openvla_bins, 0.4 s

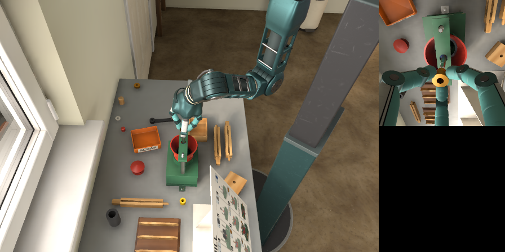R -17 9 1021, -11 66 75, 81 50 -32, 19, tips 0 -18 152, 13 8 153, -17 10 152. Base. Camera 1042, 3 -63 -78

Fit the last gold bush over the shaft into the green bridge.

127 140 143 128 128 128 7 128 128 128 128 128 128 128 128 128 128 128 128
